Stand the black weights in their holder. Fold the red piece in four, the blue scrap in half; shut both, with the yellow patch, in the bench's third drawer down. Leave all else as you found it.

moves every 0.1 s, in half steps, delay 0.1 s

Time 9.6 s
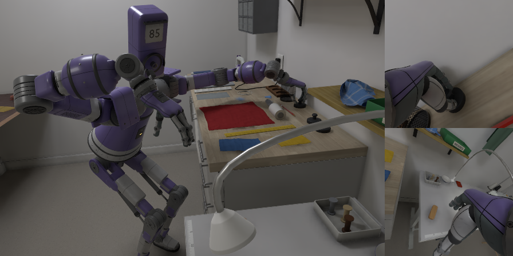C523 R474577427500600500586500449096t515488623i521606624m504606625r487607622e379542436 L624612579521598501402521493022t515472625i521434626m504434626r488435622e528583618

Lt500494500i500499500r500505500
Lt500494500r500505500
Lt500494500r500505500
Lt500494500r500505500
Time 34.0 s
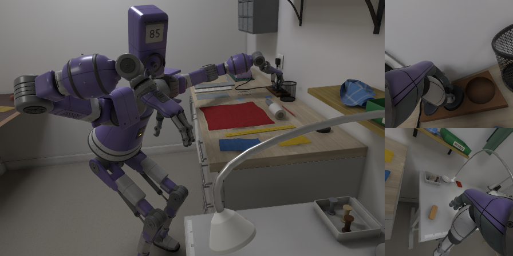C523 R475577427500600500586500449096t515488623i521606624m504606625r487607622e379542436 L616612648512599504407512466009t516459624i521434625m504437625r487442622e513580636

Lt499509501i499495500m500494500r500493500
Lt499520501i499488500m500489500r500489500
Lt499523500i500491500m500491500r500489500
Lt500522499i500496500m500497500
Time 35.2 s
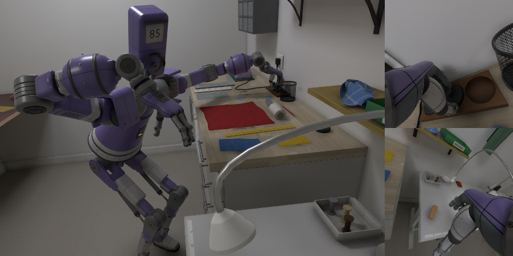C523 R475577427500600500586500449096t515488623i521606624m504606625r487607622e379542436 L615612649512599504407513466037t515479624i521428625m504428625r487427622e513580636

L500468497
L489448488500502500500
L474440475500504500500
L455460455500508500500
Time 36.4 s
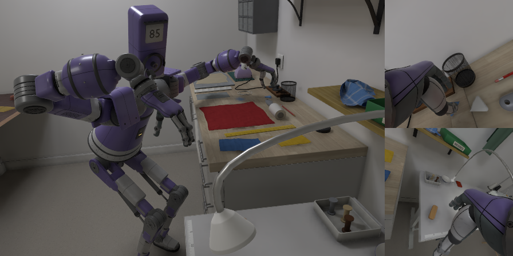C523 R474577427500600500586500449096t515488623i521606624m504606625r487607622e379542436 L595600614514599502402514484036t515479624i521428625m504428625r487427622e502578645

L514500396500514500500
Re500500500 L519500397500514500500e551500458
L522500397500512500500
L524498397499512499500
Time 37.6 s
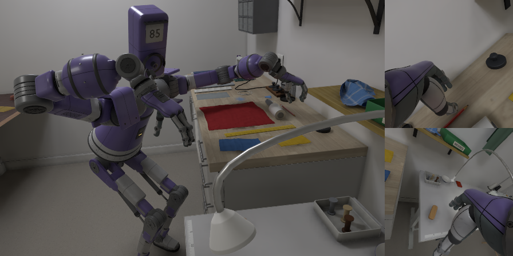C523 R475577427500600500586500449096t515488623i521606624m504606625r487607622e379542436 L609600547514599498402514514036t515479624i521428625m504428625r487427622e533579607

L530500398500514497500
L529500399500514497500
L530500403499512499500
L528502405499512499500
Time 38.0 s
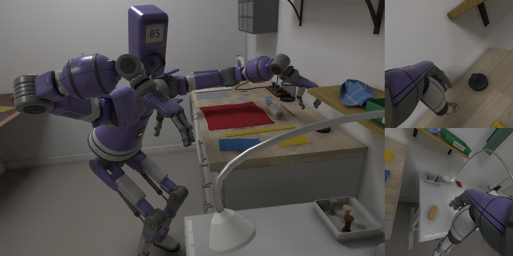C523 R475577427500600500586500449096t515488623i521606624m504606625r487607622e379542436 L615600524514599497404515524036t515479624i521428625m504428625r487427622e537577587

L525508413500512497500
L517518445
L509524475499502499500
L506518495
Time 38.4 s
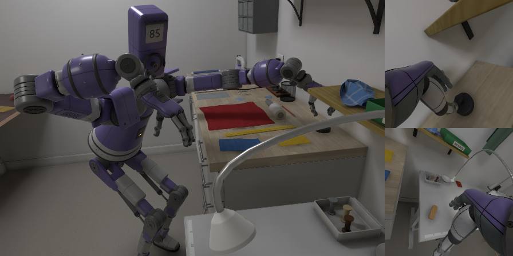C523 R475577427500600500586500449096t515488623i521606624m504606625r487607622e379542436 L620602507514599496406515531036t515479624i521428625m504428625r487427622e536575566

hold
hold
hold
hold
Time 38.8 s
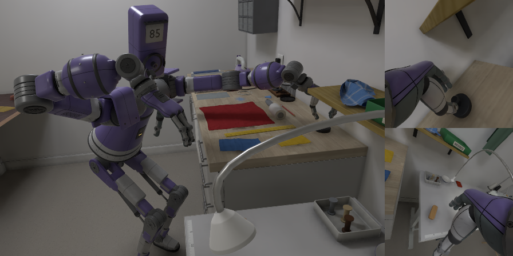C523 R475577427500600500586500449096t515488623i521606624m504606625r487607622e379542436 L621604506515599495406515531036t515479624i521428625m504428625r487427622e536576565

hold
L499502501
hold
hold
L501500501
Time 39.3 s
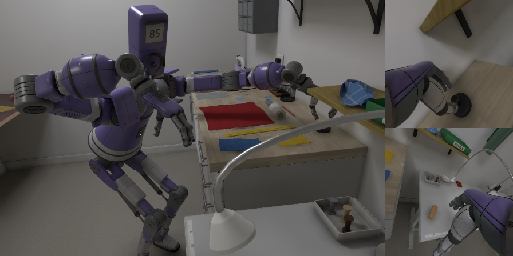C523 R475577427500600500586500449096t515488623i521606624m504606625r487607622e379542436 L621605506515599495406515531036t515479624i521428625m504428625r487427622e536577566

hold
hold
L499510499t500499500i500501500m500501500r500502500
L499522499t500494499i500503499m500502499
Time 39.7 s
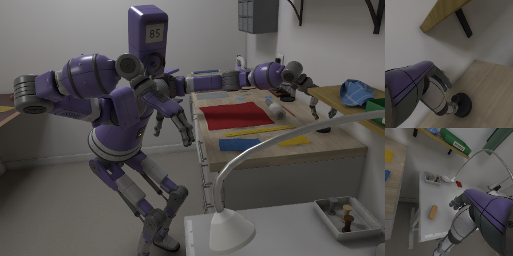C523 R475577427500600500586500449096t515488623i521606624m504606625r487607622e379542436 L621605506515599495406515531036t515479624i521428625m504428625r487427622e536577566

L501530501t500499500i500501500m500501500
L501530501t500495500i500503500m500502500
L499530501t500501501i500500501m500501501
L499524501t500497500i500501500m500501500
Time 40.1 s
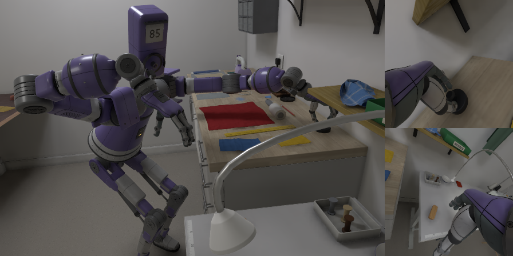C523 R475577427500600500586500449096t515488623i521606624m504606625r487607622e379542436 L621611506515599495406515531030t515475624i521430625m504430625r487429622e537580567

L500514500t500502500i500499500
hold
Lt500504500m500499500
hold
Lt500500501i500503500m500503500r500504500
Lt500498501i500505500m500505500r500506500
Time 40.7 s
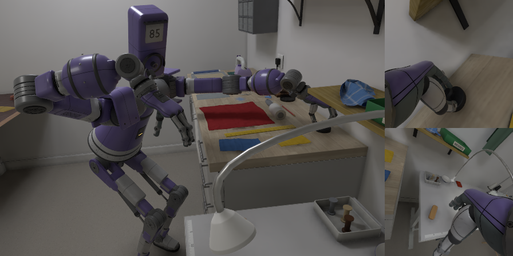C523 R474577427500600500586500449096t515488623i521606624m504606625r487607622e379542436 L621613506515599495406515531030t515475624i521430625m504430625r487429622e537582568

Li500505500m500505500r500506500
Lt500496500i500505500m500505500r500506500
Lt500496500i500505500m500505500r500506500
Lt500496500i500500499m500505500r500506500
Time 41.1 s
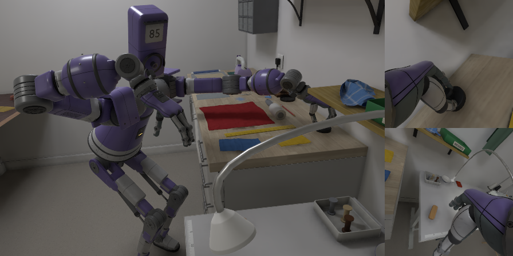C523 R474577427500600500586500449096t515488623i521606624m504606625r487607622e379542436 L621613506514599495406515531023t515473624i521434626m504435625r487435622e537582568

Lt500495500m500505500r500506500
Lt500495500i500499500m500500499r500506499
Lt500494500r500506499
Lt500494500i500499500r500506500
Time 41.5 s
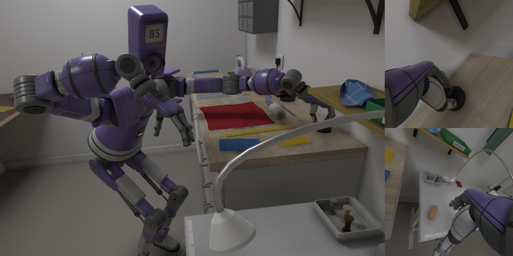C523 R474577427500600500586500449096t515488623i521606624m504606625r487607622e379542436 L621613506514599495406515531019t515470625i521433625m504438626r487443622e537581567

Lt500494500m500501500
Lt500494500m500501500
Lt500494500
Lt500493499
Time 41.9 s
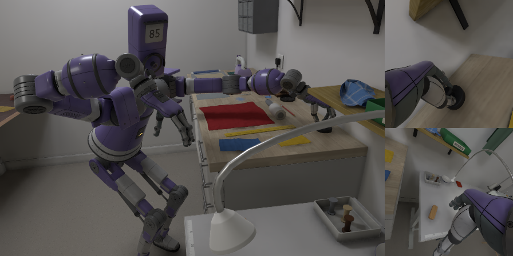C523 R474577427500600500586500449096t515488623i521606624m504606625r487607622e379542436 L621613506514599495406515531016t515464625i521431625m504436626r487449622e537581567

Lt500496498i500502500m500503499r500491500
Lt500492497i500505499m500504498
Lt501489495i499507498m500505498
Li499507498
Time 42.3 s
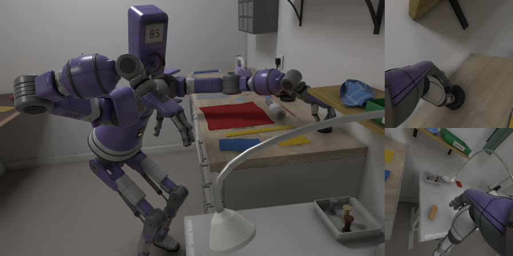C523 R474577427500600500586500449096t515488623i521606624m504606625r487607622e379542436 L621613506514599495406515531009t515459624i521432625m504437626r487443622e537582568

hold
hold
L501504499501502501500i500507499m501504499
L501506499501502504500
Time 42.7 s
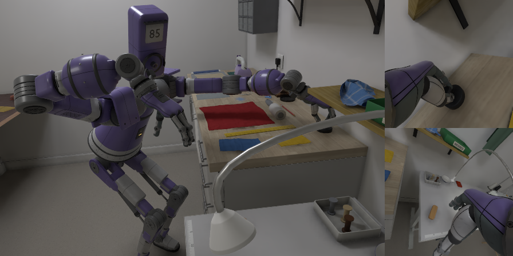C523 R474577427500600500586500449096t515488623i521606624m504606625r487607622e379542436 L621613506514599495406515531006t516457623i521433625m503438625r487440622e537582568

hold
Lt500491497
Li499507498
hold
L500502500
L500488500
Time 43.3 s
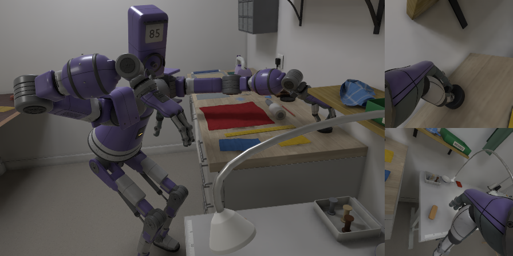C523 R474577427500600500586500449096t515488623i521606624m504606625r487607622e379542436 L621613506513599495406513532006t516456623i521433625m504438625r487440622e537581566

L501468501
L501442501
L497428506500498500500e496456493
L488440534500496500500e505470537
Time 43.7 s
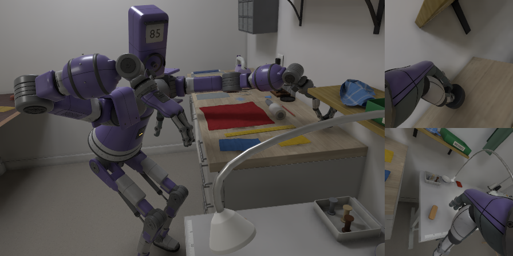C523 R475577427500600500586500449096t515488623i521606624m504606625r487607622e379542436 L621606506512599495406513532006t516457623i521434625m504438625r487440622e536578565

L482462566500492500500e507494584
L477482590500490500500e505506608
L472494595500488500500
L470496597500488500500
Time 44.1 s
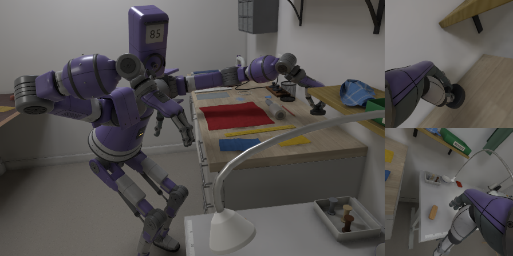C523 R475577427500600500586500449096t515488623i521606624m504606625r487607622e379542436 L617599521513599497404513526006t516457623i521434625m504439625r487440622e538575579

L470498597500490500500
L472498595500490500500
L470500600500488500500
L470498600500488500500
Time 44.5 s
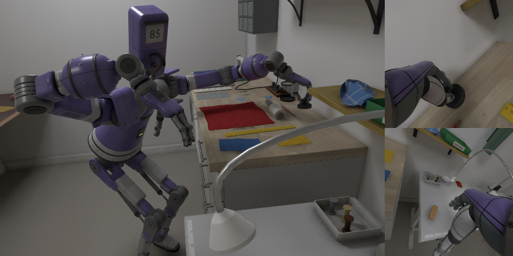C523 R475577427500600500586500449096t515488623i521606624m504606625r487607622e379542436 L611599542514599498403514518006t516457623i521434625m504439625r487440622e535578600

L472498598500488500500
L472498595500488500500
L473498597500488500500
L472498598501490501500e456496567
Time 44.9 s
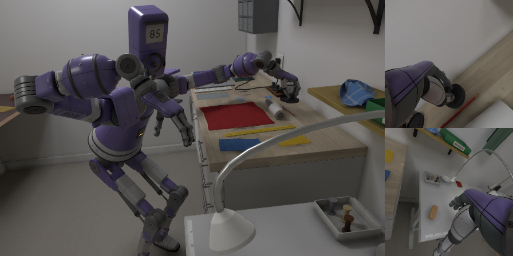C523 R475577427500600500586500449096t515488623i521606624m504606625r487607622e379542436 L605599563515599499402515509006t516457623i521434625m504439625r487440622e527580618

L472498598501490501500e451494565
L473498597500488500500e449496559
L476498594500488500500
L479496597500488500500
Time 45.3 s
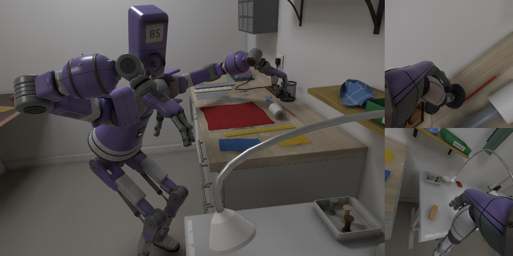C523 R475577427500600500586500449096t515488623i521606624m504606625r487607622e379542436 L599599584515599500401515501006t516457623i521434625m504439625r487440622e517579632

L480498598500488500500
L484498600500488500500
L487498600500488500500
L491498599500488500500
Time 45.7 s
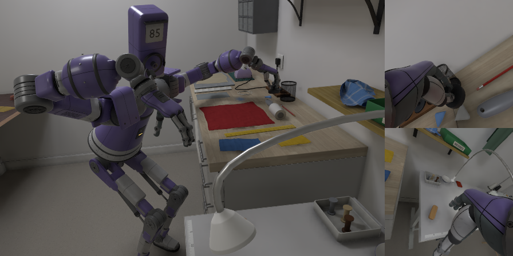C523 R475577427500600500586500449096t515488623i521606624m504606625r487607622e379542436 L595599606515599501401515492006t516457623i521434625m504439625r487440622e505579643

L500498599500488500500
L520498594501486499500
L540498580501486499500
L568498552500486500500
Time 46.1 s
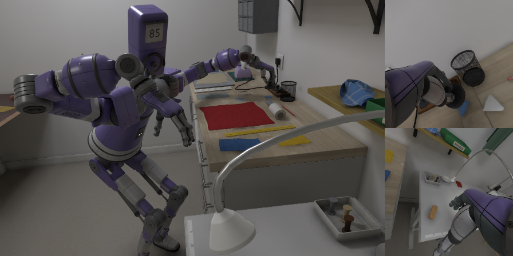C523 R474577427500600500586500449096t515488623i521606624m504606625r487607622e379542436 L597599627515599503403515482006t516457623i521434625m504439625r487440622e499578647

L584500522501488499500
L581514504501490499500
L559530499501492499500
L531536498
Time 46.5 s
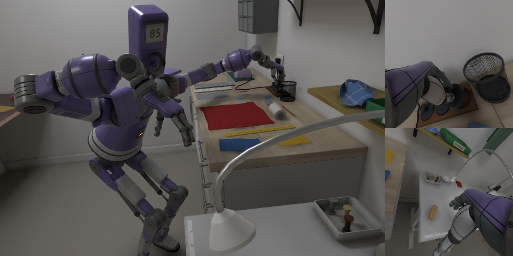C523 R475577427500600500586500449096t515488623i521606624m504606625r487607622e379542436 L613601632514599504404514474006t516457623i521434625m504439625r487440622e511579638

L511534498
L500520497
hold
hold
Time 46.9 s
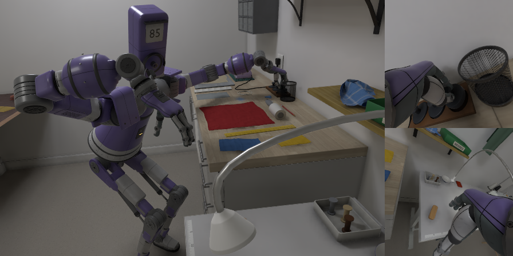C523 R475577427500600500586500449096t515488623i521606624m504606625r487607622e379542436 L616608632514599504405515473006t516457623i521434625m504439625r487440622e514581636

hold
hold
L500498500499500499500
L500502500
L499510501
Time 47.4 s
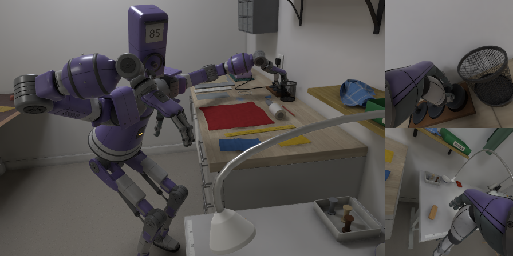C523 R475577427500600500586500449096t515488623i521606624m504606625r487607622e379542436 L616607632515599504405515473006t516457623i521434625m504439625r487440622e513581636

L497516500
L497518500
L500512500
L500504500t499491497i500507498m500504498r500501500
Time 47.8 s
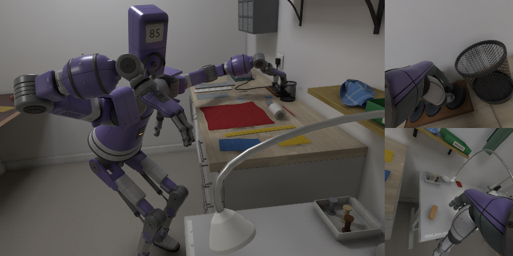C523 R475577427500600500586500449096t515488623i521606624m504606625r487607622e379542436 L616611632515599504405515473006t516457623i521434625m504439625r487440622e512581637

hold
hold
hold
L500502500t500496498i500504499m500502499
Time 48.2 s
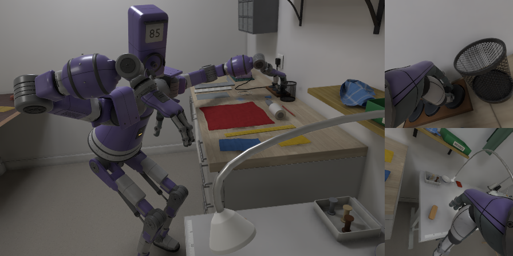C523 R475577427500600500586500449096t515488623i521606624m504606625r487607622e379542436 L616611632515599504405515473006t515457623i522434625m503439625r487441622e512581637

Lt501500500i499500500m500501500
Lt500501500i500499500m500499500r500499500
Lt500502500i500499500m500498500r500497500
Lt500503500i500499500m500497500
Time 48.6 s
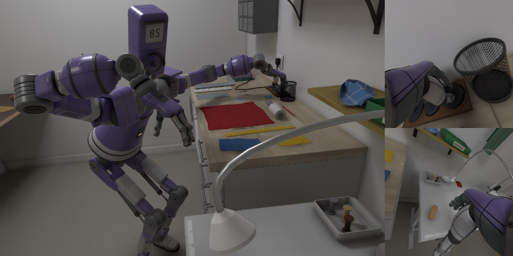C523 R475577427500600500586500449096t515488623i521606624m504606625r487607622e379542436 L616612632515599504405515473007t515458623i522432625m503438625r487441622e512581637

Lt500504500i500498500m500497500r500496500
Lt500516501i499491500m501491500r500491500
Lt500522501i499488500m501491500r500490500
Lt500523500i499492500m501494500
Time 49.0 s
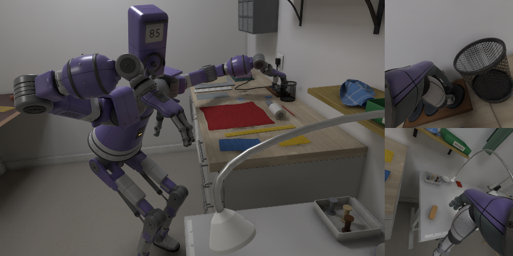C523 R475577427500600500586500449096t515488623i521606624m504606625r487607622e379542436 L616612632515599504405515473016t515462623i522429625m503433625r487435622e512581637

Lt499519499i500499500m500499500
L500492500t500504500i500503500
L500476500t500496501i500505500m500501500
L497456497t500493501i500505500
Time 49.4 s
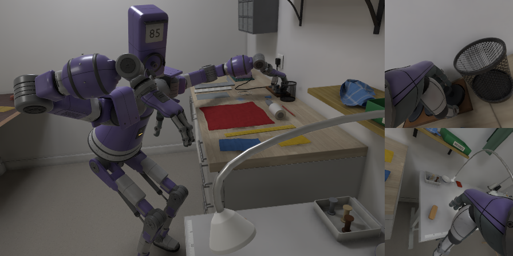C523 R475577427500600500586500449096t515488623i521606624m504606625r487607622e379542436 L616611632515599504405515473045t515485623i521422625m504428625r487428622e512581637

L490436493500502500500i500505500
L471434484501506501500t500497500
L443448469501512501500
L427464451500516503500
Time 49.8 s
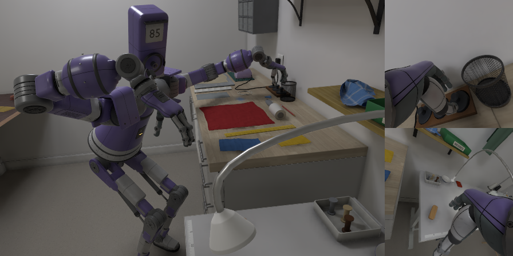C523 R475577427500600500586500449096t515488623i521606624m504606625r487607622e379542436 L613599630515599504404515475035t515479624i521428625m504428625r487428622e512579637

L423476438500516506500
L437486425500518506500
L460492411500520506500
L478496400500520506500
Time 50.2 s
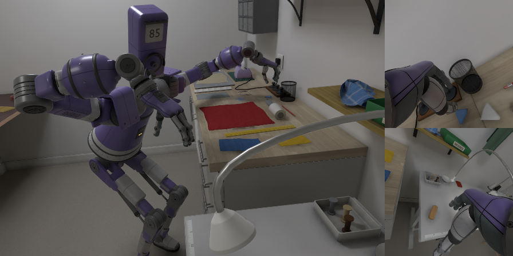C523 R474577427500600500586500449096t515488623i521606624m504606625r487607622e379542436 L597593618513599503402514487034t515478624i521428625m504428625r487428622e504578643

L489498395500518506500
L491496394498518504500
L485494396500518503500e539502469
L478492400500516503500e536498466
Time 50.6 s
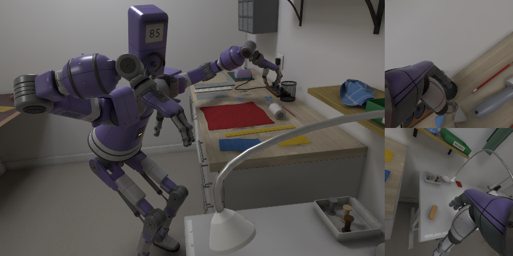C523 R475577427500600500586500449096t515488623i521606624m504606625r487607622e379542436 L593592595510599501401510502034t515478624i521428625m504428625r487428622e511579638

L475492397500516503500e538498462
L473492399500518506500e538496459
L472492400500518506500
L472492400500516503500
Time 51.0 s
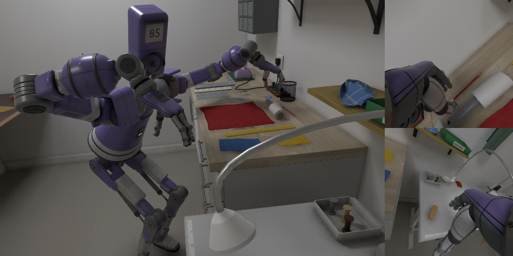C523 R475577427500600500586500449096t515488623i521606624m504606625r487607622e379542436 L588590573508600501401508514034t515478624i521428625m504428625r487428622e519578630

L472490400500516503500
L472490400500518503500
L472492400500518503500e534488437
L472492403500516506500e532486434
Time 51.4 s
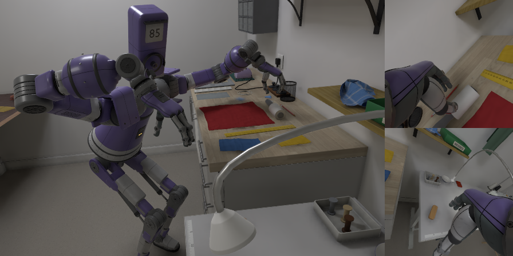C523 R475577427500600500586500449096t515488623i521606624m504606625r487607622e379542436 L581588551506600500404505527034t515478624i521428625m504428625r487428622e528578617

L471490399498516504500e529486432
L472490400500516503500
L471490399500518503500
L472494403500518503500
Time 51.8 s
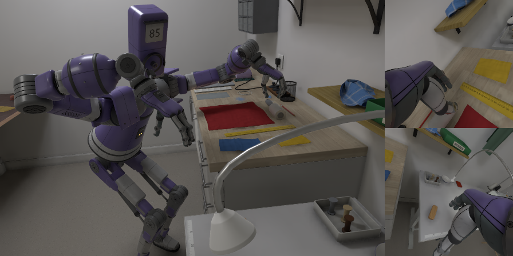C523 R475577427500600500586500449096t515488623i521606624m504606625r487607622e379542436 L575586529503600500408503538034t515478624i521428625m504428625r487428622e534575603

L473492407500516503500
L478492424500512503500
L482494443499510501500
L490498469
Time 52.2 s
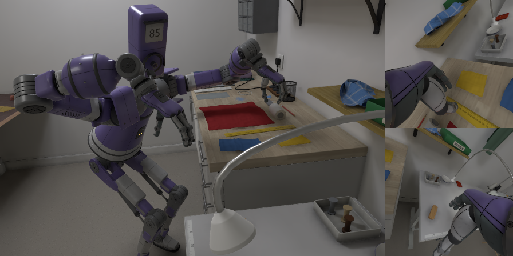C523 R475577427500600500586500449096t515488623i521606624m504606625r487607622e379542436 L569585510500600500413500549034t515478624i521428625m504428625r487428622e537573586

L496500487500502500500
hold
hold
hold
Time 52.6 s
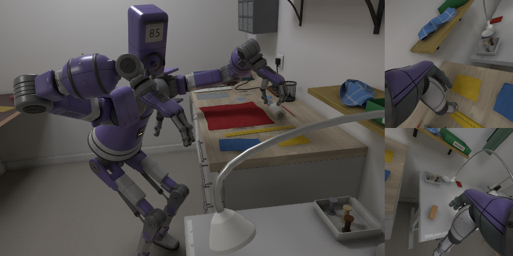C523 R475577427500600500586500449096t515488623i521606624m504606625r487607622e379542436 L568584505500600500414500551034t515478624i521428625m504428625r487428622e537573583

B499499503
B496498513
B492497526
B487495540
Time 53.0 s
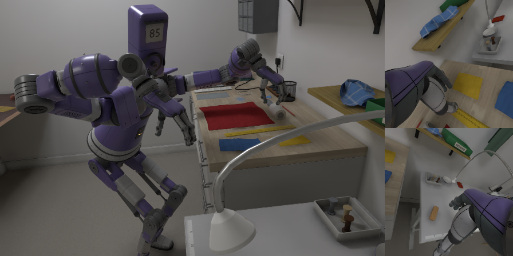C523 R477577428500600500587500452096t515488623i521606624m504606625r487607622e380542436 L568585509500600500413500549034t515478624i521428625m504428625r487428622e536573585

B484492551
B481490561
B479490568
B478489572
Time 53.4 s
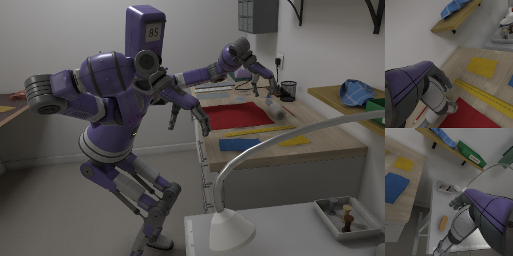C523 R487577440500600500594500466096t515488623i521606624m504606625r487607622e390542432 L564584535500600500406500534034t515478624i521428625m504428625r487428622e522573603

B477489575
B478489572
B479490569
B481491563
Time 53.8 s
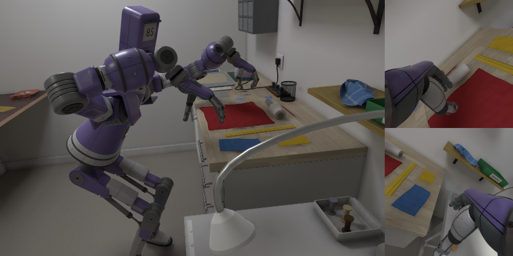C523 R499577460500600500599500488096t515488623i521606624m504606625r487607622e406542430 L552584569500600500401500512034t515478624i521428625m504428625r487428622e497573626

B483492554
B486494542
B491496530
B495497517
